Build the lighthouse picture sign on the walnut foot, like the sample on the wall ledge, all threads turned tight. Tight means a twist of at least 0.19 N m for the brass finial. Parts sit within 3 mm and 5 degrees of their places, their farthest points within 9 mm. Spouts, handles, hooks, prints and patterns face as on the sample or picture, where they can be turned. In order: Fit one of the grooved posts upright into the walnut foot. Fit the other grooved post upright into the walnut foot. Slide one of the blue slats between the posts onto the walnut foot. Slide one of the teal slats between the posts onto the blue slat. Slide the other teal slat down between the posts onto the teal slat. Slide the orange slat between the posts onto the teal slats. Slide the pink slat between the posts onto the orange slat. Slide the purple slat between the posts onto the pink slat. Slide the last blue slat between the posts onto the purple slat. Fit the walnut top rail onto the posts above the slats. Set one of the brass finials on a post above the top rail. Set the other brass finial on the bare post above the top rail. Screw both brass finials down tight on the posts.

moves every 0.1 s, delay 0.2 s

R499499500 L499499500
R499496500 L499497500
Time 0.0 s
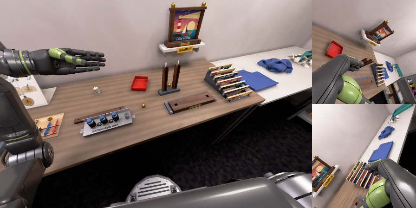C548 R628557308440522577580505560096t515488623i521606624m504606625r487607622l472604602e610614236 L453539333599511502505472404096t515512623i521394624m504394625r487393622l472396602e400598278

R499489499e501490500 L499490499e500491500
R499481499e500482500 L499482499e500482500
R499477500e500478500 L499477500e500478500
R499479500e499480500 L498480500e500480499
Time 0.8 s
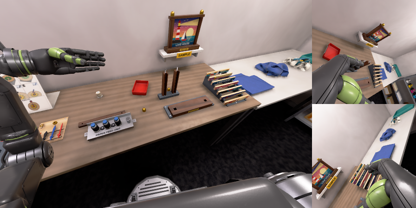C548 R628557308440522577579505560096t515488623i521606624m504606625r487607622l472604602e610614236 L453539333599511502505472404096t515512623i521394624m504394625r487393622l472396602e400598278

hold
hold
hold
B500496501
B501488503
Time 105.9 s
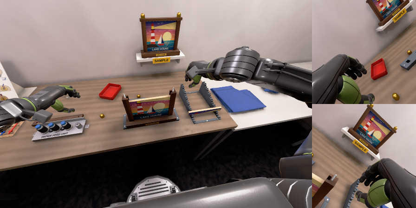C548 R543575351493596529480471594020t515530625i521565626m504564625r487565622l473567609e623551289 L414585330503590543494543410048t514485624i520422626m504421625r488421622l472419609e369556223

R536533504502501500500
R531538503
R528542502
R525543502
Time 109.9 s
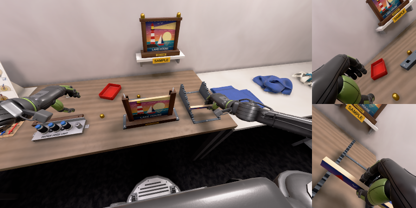C548 R579620355493594533483466593007t516535624i521557626m505557625r487557621l472553609e634557262 L413585330503590543494543410048t514485624i520422626m504421625r488421622l472419609e369556223

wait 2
R495489500499500500500
R490477500497499500500m500498499l501500500
R485466500494498499500
R481458500492498498500
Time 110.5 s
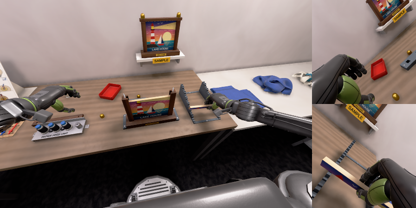C548 R578619355493594533483467593007t516535624i521557626m505557625r487557621l472553609e634557262 L413585330503590543494543410048t514485624i520422626m504421625r488421622l472419609e369556223

R478453500492498498500
R477452499492498499500
R477451499491498499500
R477451500491498499500
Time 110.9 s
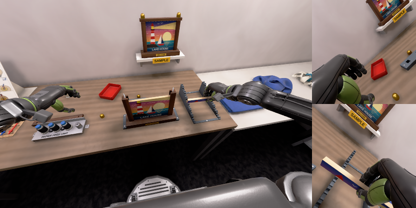C548 R571602355495597523480477595007t516535624i521557626m504558625r487557621l473553609e633557267 L413585330503590543494543410048t514485624i520422626m504421625r488421622l472419609e369556223

R473455499492498498500e483489538
R467459497493498498500e479485541
R460469495494499499500e476487541
R453479494496500500500e472486540
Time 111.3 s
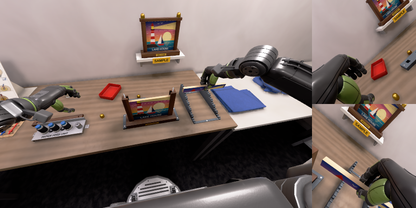C548 R560581354496599510476490597007t516535624i521557626m504558625r487557621l473553609e628554282 L413585330502590543494543410048t514485624i520422626m504421625r488421622l472419609e369556223

R449489493
R448495492
R448497491
R449498491
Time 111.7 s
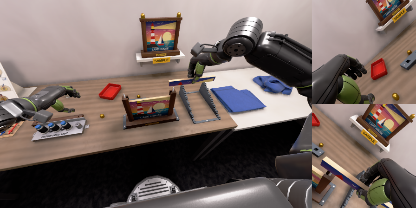C548 R540571352498600503475496597007t516535624i521557626m504558625r487557621l473553609e616548299 L414585330503590543494543410048t514485624i520422626m504421625r488421622l472419609e369556223

R448499491
R448499491e455488526
R450500492e456487521
R454502492e457493518
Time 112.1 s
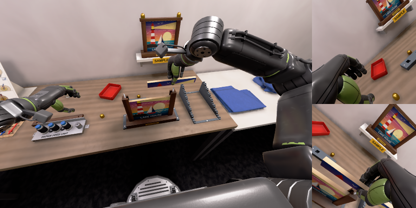C548 R517571348498600504475496597007t516535624i521557626m504558625r487557621l473553609e599545313 L414585330503590543494543410048t514485624i520422626m504421625r488421622l472419609e369556223

R466511493e468502513
R480521496
R492522498
R499517499
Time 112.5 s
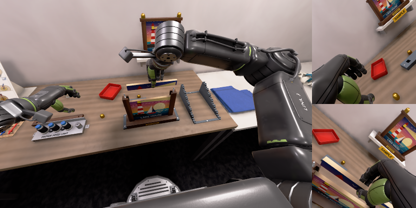C548 R498573345498600504475496597007t516535624i521557626m504558625r487557621l473553609e581541321 L414585330503590543494543410048t514485624i520422626m504421625r488421622l472419609e370556223

R502509499t500514495m500498500r501498499l499500500
hold
hold
hold
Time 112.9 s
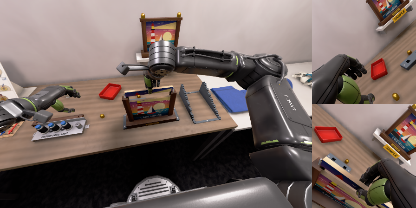C548 R495581345498600504475496597007t516535624i521557626m504558625r487557621l473553609e579546322 L414585330503590543494543410048t514485624i520422626m504421625r488421622l472419609e369556223

hold
hold
R502499499
R503499499
hold
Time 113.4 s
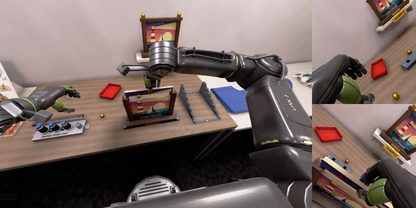C548 R495581345498600504475496597007t516535624i521557626m504558625r488557621l472553609e579546322 L414585330503590543494543410048t514485624i520422626m504421625r488421622l472419609e369556223

hold
hold
R501501499500500499500
R501504499501500499500
R501507499
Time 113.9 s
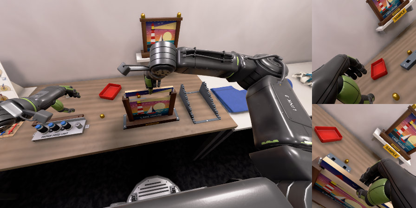C548 R496581345498600504475496597007t516535624i521557626m504558625r488557621l472553609e580546322 L414585330503590543494543410048t514485624i520422626m504421625r488421622l472419609e369556223

R501508499
hold
R501500499
hold
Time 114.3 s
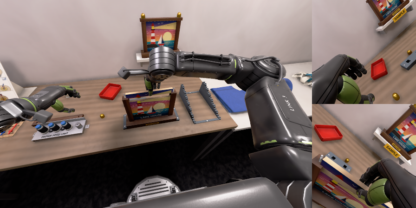C548 R495584345499600504475495597007t516535624i521557626m504558625r488557621l472553609e580547322 L414585330503590543494543410048t514485624i520422626m504421625r488421622l472419609e369556223

hold
R501504499
R501508499
R502510499
R502509499t500511497i499493498r500499500
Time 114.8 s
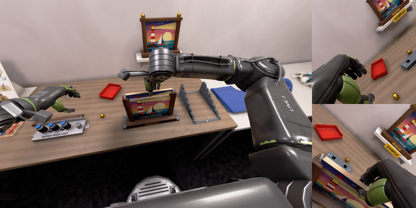C548 R495586345499600505475495597007t516535624i521557626m504558625r488557621l472553609e579548322 L414585330503590543494543410048t514485624i520422626m504421625r488421622l472419609e369556223

R501505499t500504499i500498499m500499500
R501500499t500499500i500501500m500501500r500501500l500501500
R501489499t500497500i500503500m500503500r500503500l500504500
R503477500t500495500i500505500m500506500r500506500l500506500
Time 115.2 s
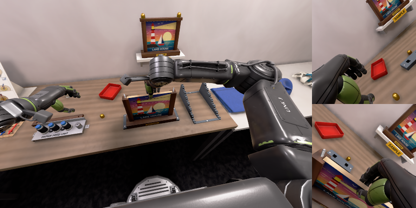C548 R495589345499600505475495597008t516535624i521558626m504558626r488557622l472553609e580550322 L414585330503590543494543410048t514485624i520422626m504421625r488421622l472419609e369556223

R510467501502500500500t500494500i500507500m500506500r500507500l500511500e507480495
R520463504503500501500t500497500i500504500m500504500
R535474507505499502500l500507500
R549489510507498502500
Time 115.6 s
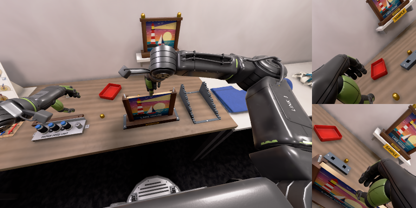C548 R497581345499600506475494597018t516530625i521563626m504563626r488562622l472559609e581545321 L414585330503590543494543410048t514485624i520422626m504421625r488421622l472419609e370556223

R555497513507498502500t499501500
R555499513507498503500
R553499512508498502500e549512462
R553498512508498502500e546510457
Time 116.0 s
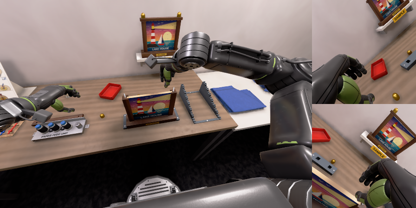C548 R515574350495599515473485595021t515529624i521565626m504565626r488565622l472566609e600546313 L414584330503590543494543410048t514485624i520422626m504421625r488421622l472419609e369556223

R552498512508498502500e541512455
R552499512508498503500e535511453
R553499512508498503500
R553498512507498502500
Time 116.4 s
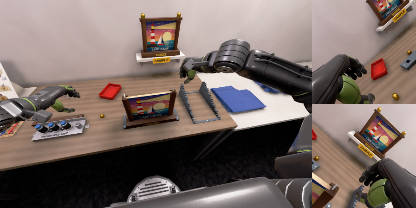C548 R538574357491596526471472592020t515529625i521565626m504565626r488565622l472566609e620552294 L414585330503590543494543410048t514485624i520422626m504421625r488421622l472419609e369556223

R553498512507499502500
R552498512508499503500
R549499511508498503500
R544499510507498502500
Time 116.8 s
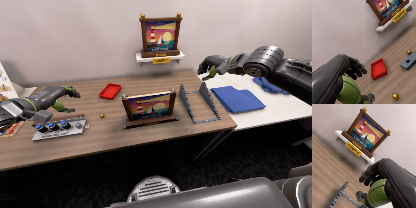C548 R561573363486592536470461587020t515529625i521565626m504565626r488565622l472566609e631555274 L413585330503590543494543410048t514485624i520422626m504421625r488421622l472419609e369556223

R533499508505499501500
R521499505503500501500
R510499502
hold
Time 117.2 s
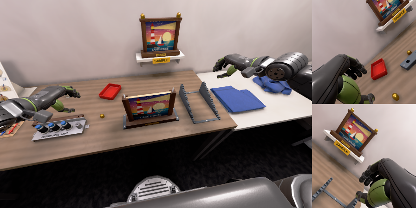C548 R579573368482587545469452582020t515529625i521565626m504565626r488565622l472566609e634555262 L413585330503590543494543410048t514485624i520422626m504421625r488421622l472419609e369556223

hold
hold
hold
R499499499
R497499499
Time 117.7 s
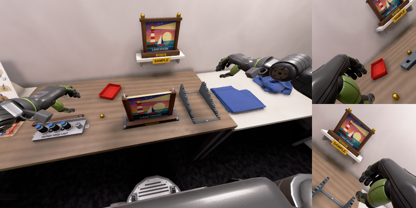C548 R582573369482587546470451582020t515529625i521565626m504565626r488565622l472566609e634555261 L413585330503590543494543410048t514485624i520422626m504421625r488421622l472419609e369556223

hold
hold
hold
B503501500
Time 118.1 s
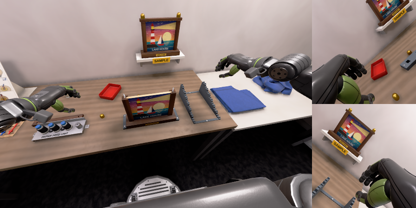C548 R581573369482587546470451582020t515529625i521565626m504565626r488565622l472566609e634555262 L413585330503590543494543410048t514485624i520422626m504421625r488421622l472419609e369556223

B512503499
B526506499
B536509498
B539510498
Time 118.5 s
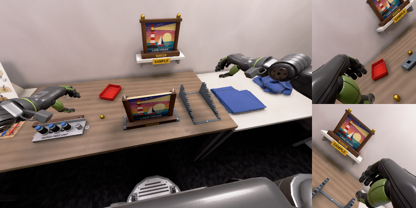C548 R581572370481587546470450581020t515529625i521565626m504565626r488565622l472566609e634555263 L413584331502590544493544410048t514485624i520422626m504421625r488421622l472419609e369556224

B533509498
B519505499
hold
hold
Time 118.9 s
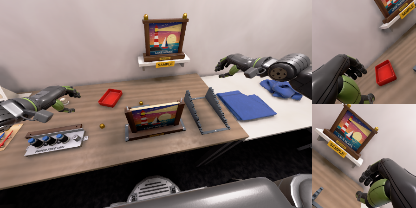C548 R582574368482587545470451582020t515529625i521565626m504565626r488565622l472566609e636555258 L414586329503591542494542410048t514485624i520422626m504421625r488421622l472419609e370556219

hold
hold
hold
hold
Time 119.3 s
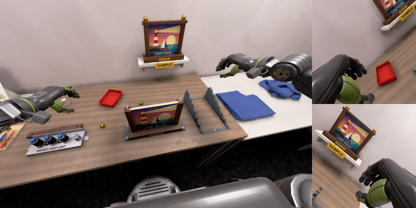C548 R582572369482586547470450581020t515529625i521565626m504565626r488565622l472566609e634555263 L413584330502590544494544410048t514485624i520422626m504421625r488421622l472419609e368556224

hold
hold
hold
hold
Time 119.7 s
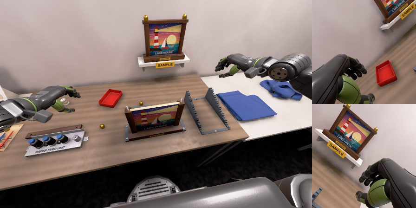C548 R581573369482587546470451582020t515529625i521565626m504565626r488565622l472566609e635555261 L414585330503590543494543410048t514485624i520422626m504421625r488421622l472419609e369556223

L491504499499499500500t501499500i501501500m500501500r500501500l500501500
L481509498497498499500
L470513496496497498500i500501500
L463516495495497498500t500499500
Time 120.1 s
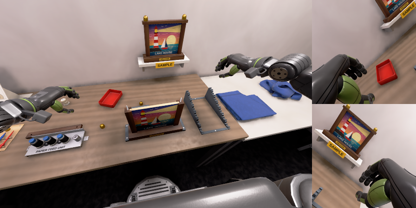C548 R581573369482587546470451582020t515529625i521565626m504565626r488565622l472566609e634555262 L411586330502591542494542409048t515485624i521422626m504422625r488421622l472419609e369556222

L458518494495496498500
L456518493495496499500
L455520493494496499500
L455520494494496498500
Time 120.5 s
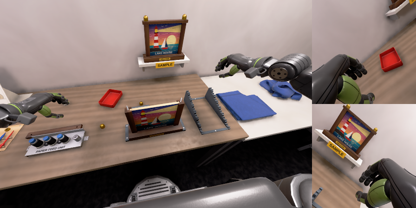C548 R581573369482587546470451582020t515529625i521565626m504565626r488565622l472566609e634555262 L395594328503594535500535406046t515484624i521423626m504422625r488422622l472420609e370555216

L456519495494496498500
L455520494494495499500
L456520494494495499500
L455520493494496499500
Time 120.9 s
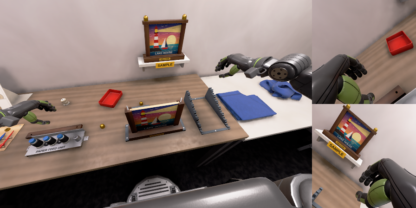C548 R581573369482587546470451582020t515529625i521565626m504565626r488565622l472566609e634555262 L375603325504596526507526404046t515484624i521423626m504422625r488422622l472420609e370555214

L455520493493496499500
L456519494493496499500
R500500500 L456519494494496499500
L457520494494496499500
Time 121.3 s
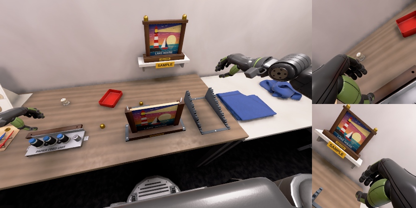C548 R581573369482587546470451582020t515529625i521565626m504565626r488565622l472566609e635555262 L355612322506598517514516402046t515484624i521423626m504422625r488422622l472420609e370555217

L462520495495496499500
L469520496496497499500
L481518496497498500500
L493514498
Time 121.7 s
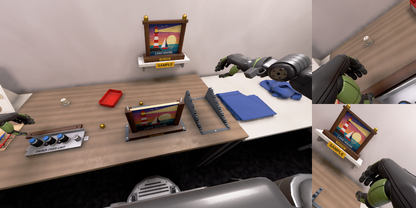C548 R581573369482587546470451582020t515529625i521565626m504565626r488565622l472566609e635555262 L338622319508599509519508402046t515484624i521423626m504422625r488422622l472420609e369558224

L499507499
L501501499
hold
hold
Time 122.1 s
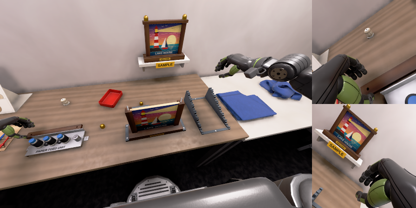C548 R581573369482587546470451582020t515529625i521565626m504565626r488565622l472566609e635555262 L334627319508599507520506402046t515484624i521423626m504422625r488422622l472420609e369560228

hold
hold
L500499500
L499499500
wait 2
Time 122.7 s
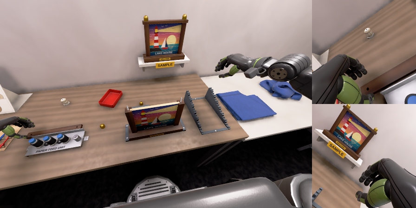C548 R581573369482587546470451582020t515529625i521565626m504565626r488565622l472566609e635555262 L334627319508599508521506402046t515484624i521423626m504422625r488422622l472420609e369560228

hold
L502505500
L502512500
L502516500
L501517500t500496500i500505500m500505500r500505500l501507500
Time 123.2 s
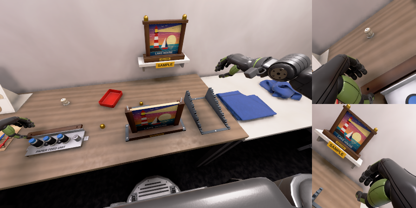C548 R581573369482587546470451582020t515529625i521565626m504565626r488565622l472566609e635555262 L334628319508599508520506402046t515484624i521423626m504422625r488422622l472420609e369560229

L501515500e500501506
L501511499t500496500i500506500r500505500l500507500
L500504499t500496500i500506500m500504500r500505500l500506500
Li500506500m500504500r500505500l500506500
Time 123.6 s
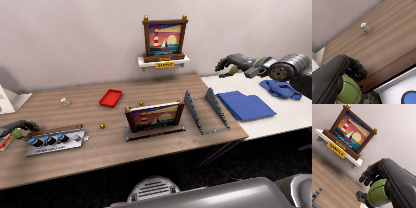C548 R581573369482587546470451582020t515529625i521565626m504565626r488565622l472566609e635555262 L335636319508599507520506402040t515481624i521427626m504426625r488426622l473425609e369562232

Lt499497500i500506499m500504500r500505500l500505500
L500501500t500496500i500506499m500504500r500505500l500505500
Lt500501500i500501500m500504500r500505500l500504500
L500501501m500504500r500505500l500505500
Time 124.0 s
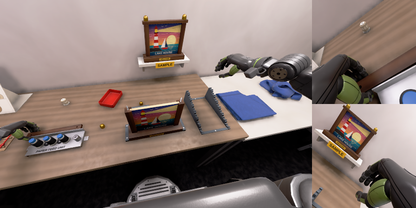C548 R581573369482587546470451582020t515529625i521565626m504565626r488565622l472566609e634555262 L335637319508599508521506402032t515479624i521433626m504430625r488431622l473432609e369562232

L500500506m500504500r500506500l500504500
L500499513m500504500r500500499l500504500
L501499519m500504500l500504500
L500500520t500497500m500504500r500498500l500504500
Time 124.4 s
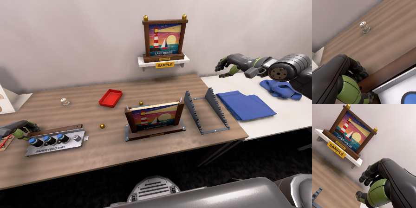C548 R581573369482587546470451582020t515529625i521565626m504565626r488565622l472566609e634555262 L335637321508599507521506402032t515481624i521434626m504435625r488437622l472438609e369562234

L500500518t500493499i500503499m500500499l500499500
L501501513t501492499m500500499l500498500
L501501507t501497500i500501500r500500499l500499500
Lt501502500i500497501m500500501r500500499l500499500
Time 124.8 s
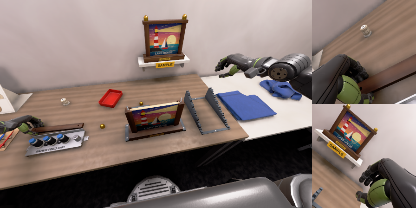C548 R581573369482587546470451582020t515529625i521565626m504565626r488565622l472566609e634555262 L335637329508599507520506402031t514483624i521435625m504438625r488435622l472441609e370565241

Lt501504500i500494501m500498500r500497499l500498500
Lt501506500i500493500m500495500r500495500l500495500
Lt501510500i500488500m500485500r500487500l499484501
L500500498t501510500m500487500l499486501
